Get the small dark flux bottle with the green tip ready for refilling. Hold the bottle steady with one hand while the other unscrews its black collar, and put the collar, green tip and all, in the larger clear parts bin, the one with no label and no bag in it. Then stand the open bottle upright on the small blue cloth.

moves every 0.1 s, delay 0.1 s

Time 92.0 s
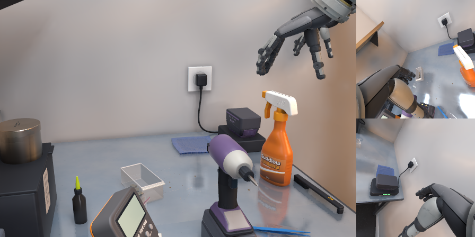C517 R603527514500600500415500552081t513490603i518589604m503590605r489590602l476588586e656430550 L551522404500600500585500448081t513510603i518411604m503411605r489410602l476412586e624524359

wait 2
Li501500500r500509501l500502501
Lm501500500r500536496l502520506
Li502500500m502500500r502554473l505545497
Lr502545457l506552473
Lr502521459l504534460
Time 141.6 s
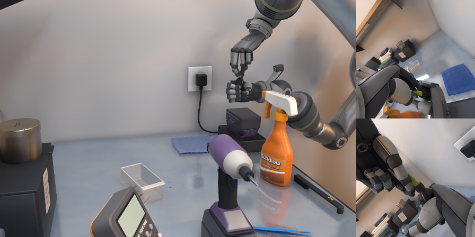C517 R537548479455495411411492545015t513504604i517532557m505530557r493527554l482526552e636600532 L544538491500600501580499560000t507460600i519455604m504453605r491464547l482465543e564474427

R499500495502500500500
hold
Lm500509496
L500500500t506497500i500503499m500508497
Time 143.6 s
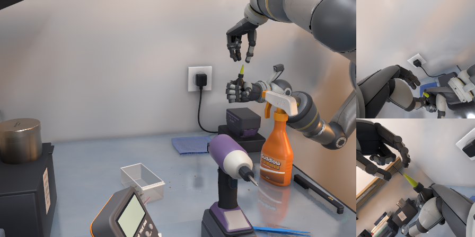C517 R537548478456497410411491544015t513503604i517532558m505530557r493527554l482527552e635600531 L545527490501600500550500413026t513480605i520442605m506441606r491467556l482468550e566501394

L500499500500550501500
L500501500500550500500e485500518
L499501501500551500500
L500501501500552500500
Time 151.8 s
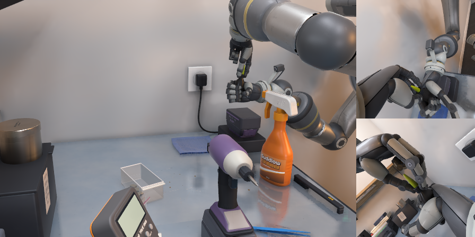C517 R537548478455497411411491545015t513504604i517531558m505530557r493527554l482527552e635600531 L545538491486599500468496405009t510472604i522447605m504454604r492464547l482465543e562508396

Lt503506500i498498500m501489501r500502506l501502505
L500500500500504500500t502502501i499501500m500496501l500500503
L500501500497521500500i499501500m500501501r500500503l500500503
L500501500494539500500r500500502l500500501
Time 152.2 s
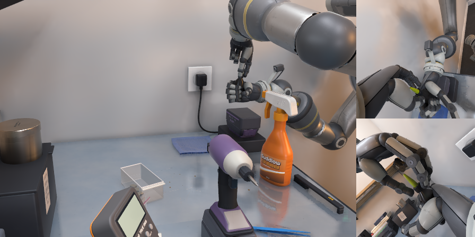C517 R537548478456497411411491545015t513504604i517532558m505530557r493527554l482527552e635600531 L545538491486599501461495408022t513477604i521444605m505442605r492466552l482466547e562508396

L500500500493548500500t500499500m500502500r500500502l500500501e482493531
L500500499493550500500l500500501
L500500499494550500500r500500502l500500501
L500500500494546500500l501501502
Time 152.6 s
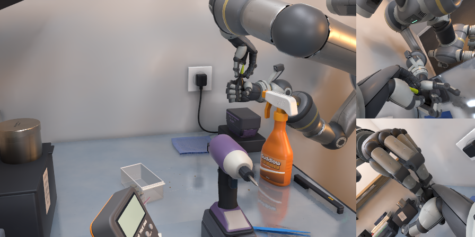C517 R537547478456497410411491544015t513504604i517532558m505530557r493527554l482527552e635600531 L545538490486599500410488458019t513476605i520445605m505445605r492466554l482466549e555504409

L500500501496528500500
hold
L500500499500501500500
hold
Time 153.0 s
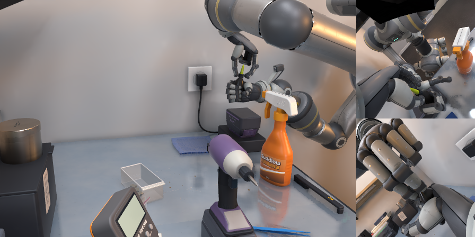C517 R537548478456497410411491544015t513504604i517532558m505530557r493527554l482527552e635600531 L545538490487599501401487491019t513476605i520445605m505445605r492466556l482467550e551502419

hold
Lt500498500i500502500m500502500
L500499500t500495500i500505500m500505500
L500499500i500505500m500505500
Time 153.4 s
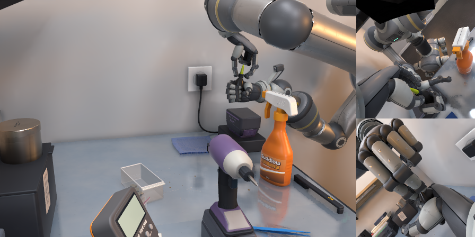C517 R537548478456497410411491545015t513503604i517532558m505530557r493527554l482527552e635600531 L545538490487599501401487491017t513475605i520445605m505446605r492466556l482467550e551502419

Lt500496499i499502499m500502499
Lt501484494i498507497m500507496r500500498l500500498
Lt503474488i498511495m499511494
Lt499490498i498507500m498506501r500500498
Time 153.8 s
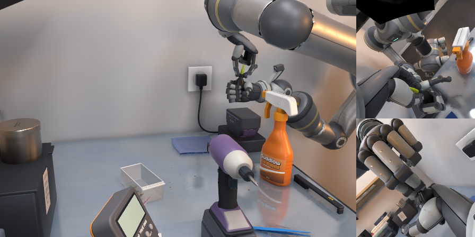C517 R537547478456497410411491545015t513504604i517532558m505530557r493527554l482527552e635600531 L545538490487599500401487491008t513471604i519451604m505449604r492466555l482467549e551502419

Lt497497501i497507499m498508500
Li497507499m498509500
Li497508499m499509499
L500500500500500501500i499508499m500511498
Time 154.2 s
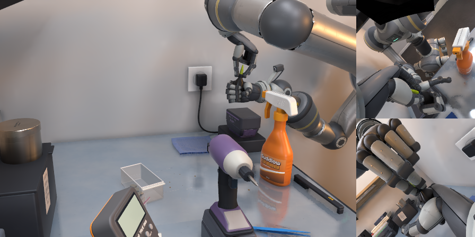C517 R537548478456496410411492544015t513504604i517532558m505530557r493527554l482527552e635600531 L545538490487599500401487491008t511474606i517453605m502453607r492466554l482467548e551502419

Lm502511495
L499501501i502509497m503508495
hold
Li503495501m502497499
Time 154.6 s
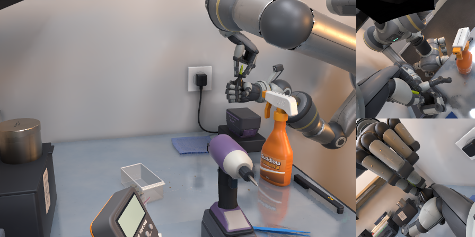C517 R537548478456496410411492544015t513503604i517532558m505530557r493527554l482527552e635600532 L545538490486599500401486491008t511476606i517455606m503455607r492466553l482467548e551501419

Li502493501m502495499
Li501492501m501494499
Li499493501m500499498
Li498502499m499504497
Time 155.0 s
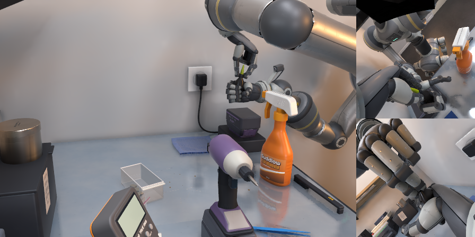C517 R537548478456496410411491544015t513504604i517532558m505530557r493527554l482527552e635600532 L545538490486599500401486491011t512472606i519448607m505449606r492466553l482467548e551501419

L500500500500496500500i499506498
L501500500503478500500
L501500500506458500500i500506499
L501500499508448500500i499506499e516512460
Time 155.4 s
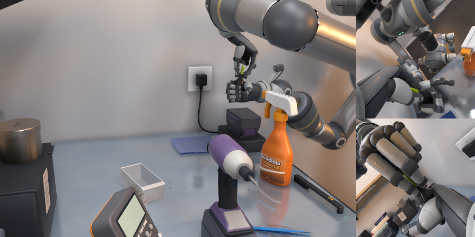C517 R537548478456496410411491545015t513504604i517532558m505530557r493527554l482527552e635600531 L545538491486599500406486468009t511472606i518451606m504450605r492466553l482467548e552502416

L500500500508449499500t501495499
L500500501506461499500t503494499i499504499
L500499501504475500500t505494499i500502499
L500499501502488500500
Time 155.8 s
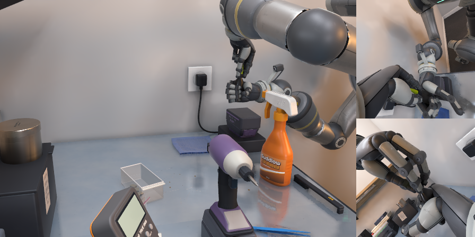C517 R537548478456497410411492544015t513504604i517532558m505530557r493527554l482527552e635600532 L545538490486599500446493416008t508473606i518453606m504450604r492466553l482467548e559506401

Li500501500
hold
L500500500500500500500
hold
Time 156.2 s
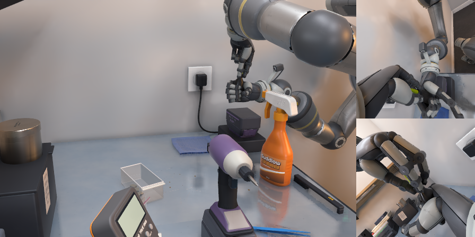C517 R537547478456497410411492544015t513504604i517532558m505530557r493527554l482527552e635600532 L545538491486599501452494412008t510473606i518453606m504450604r492466553l482467548e560507399

L500500500500496500500
L499500500502479500500
L499500500505462500500
L500499500506462500500
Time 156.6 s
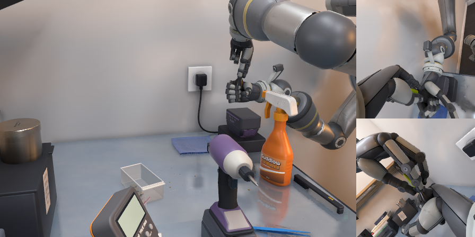C517 R537548478456497410411492544015t513504604i517532558m505530557r493527554l482527552e635600532 L545538491486599500473496404008t510472606i518453606m504450605r492466553l482467548e562507396

L500499501505471500500
L499500501503483499500
hold
hold
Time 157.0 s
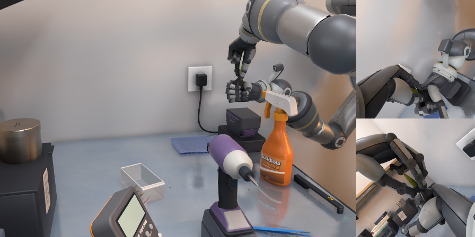C517 R537548478456497410411492544015t513504604i517532558m505530557r493527554l482527552e635600532 L545538491487599501509502400008t511472606i518453606m504450605r492466553l482467548e565509392

hold
L500500500501489500500e499503499
L500500500502481500500
L500500500502486500500
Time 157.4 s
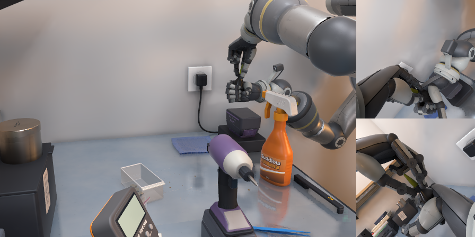C517 R537548478456497410411492544015t513504604i517532558m505530557r493527554l482527552e635600532 L545538491487599501520503402008t511472606i518452606m504450604r492466553l482467548e565509392

hold
hold
hold
Lt504487496i499503498m500508498
Lt506479492m500514493
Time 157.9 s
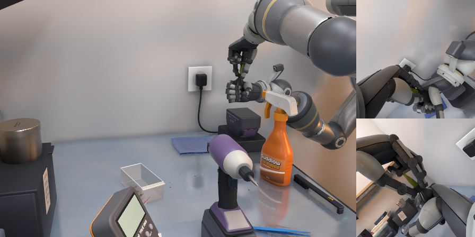C517 R537548478456497410411492544015t513503604i517532558m505530557r493527554l482527552e635600532 L545538491487599501528505404008t511472606i518452607m504450604r492466553l482467548e566509391

Lt507473487
Lt508469484m502512493
Lt507466480i499505499m503508495
Lt505466478i499508498m503507496
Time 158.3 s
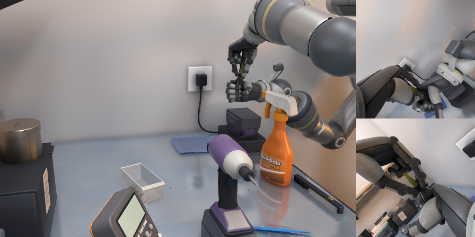C517 R537547479456497410411492544015t513504604i517532558m505530557r493527554l482526552e635600532 L545538491487599501528504404003t515467604i519449606m501454603r492466553l482467548e566509391

Li498511497m501507497
hold
hold
L500499501502481500500
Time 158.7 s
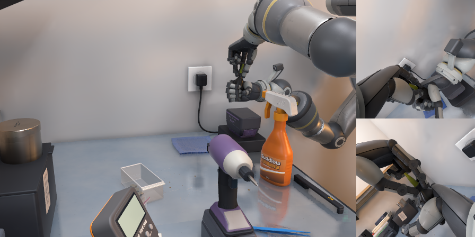C517 R537547479456496410411492544015t513504604i517532557m505530557r493527554l482526552e635600532 L545538490487599501528504404003t516464603i519446607m503452604r492466553l482467548e566510391

L501499501505462500500
L502498501506455500500t496497500
L501499501506452500500t496496500e489475524
L500499501506456501500t495494499
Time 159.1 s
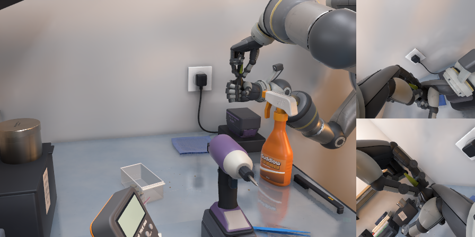C517 R537547479457496410410492544015t513503604i517532557m505530557r493527553l482526552e635600532 L546538490487599500567509426004t515465603i519445608m503451605r492466553l482467548e565505393

L501499501505468501500t496488497i498510497m501506497
L501500500503480500500t498481494
Lt501475491
hold
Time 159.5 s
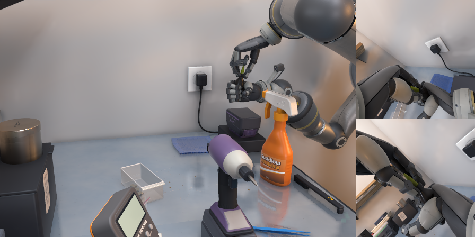C517 R537548478456497410411491544015t513504604i517532558m505530557r493527554l482527552e635600531 L545538490486599501594513468006t510469606i517448607m504453604r492466553l482467548e561496403

L500499500
Lt502490494
Lt502491493
Lt502492493
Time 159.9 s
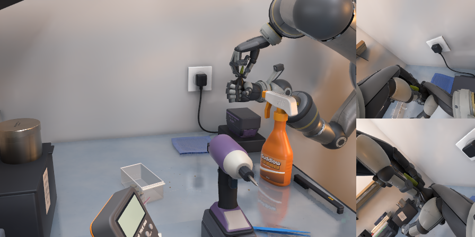C517 R537547478456497410411492544015t513504604i517532558m505530557r493527554l482527552e635600532 L546538490487599501594513470005t510467605i517447607m504452604r492466553l482467548e561496403

Lt504485489
Lt506477487
L501499500
Lt503487495i499506499m500503499
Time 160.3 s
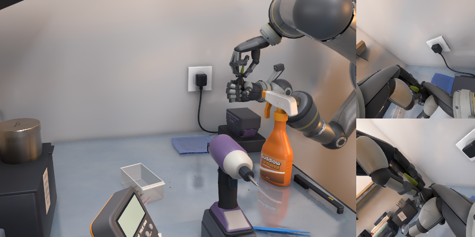C517 R537547478455497411411491545015t513504604i517532558m505530557r493527554l482526552e635600531 L545538490486599501594513469005t511469602i517448607m505454604r492466553l482467548e561496403

L501499501500499500500t500499500i500502500m500501500
L500499501t499502501i500502500m500499500
Lt499502500i500501499
Lt499501500m500499499
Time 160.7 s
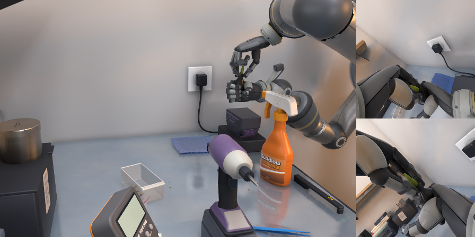C517 R537548478456497410411492544015t513504604i517532558m505530557r493527554l482527552e635600532 L545538490486599501595513470008t511470602i517446608m504452605r492466553l482467548e561496404

Lt500501499i499499499
Lt500504500i499497499m500497499
Li499497500m500497500
Lt500502500m500497500
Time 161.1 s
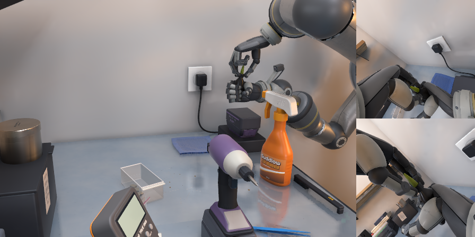C517 R537548478456497410411491545015t513504604i517532558m505530557r493527554l482527552e635600531 L545538490486599501595513470012t510472602i517445607m504451604r492466553l482467548e561495404

Lt500499500
L500500500499508500500t500498500
L500500500496528500500t500498500
L500500498494544500500i500501500m500501500
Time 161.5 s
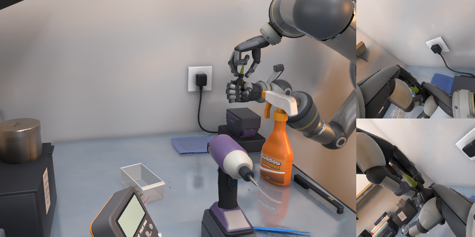C517 R537548478456497410411491544015t513504604i517532558m505530557r493527554l482527552e635600531 L546538491486599501593513465016t510473602i516443607m504448604r492466553l482467548e562496403

L500500498493548500500t500499500
L499500500493547500500e506523483
L499500500494546501500m500501500
L499501499494546501500
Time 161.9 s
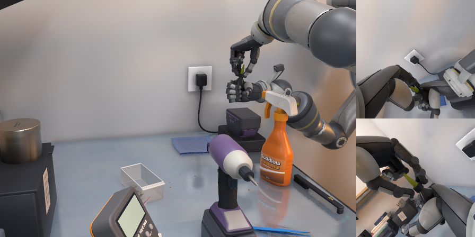C517 R537548478456497410411491545015t513504604i517532558m505530557r493527554l482527552e635600531 L546538490487599500549506413014t510472602i516444607m504448604r492466553l482467548e566507392

L500499500494546500500m500501500
L500499501494547500500m500501500
L500501500493548501500e485493519
L500501499493550501500
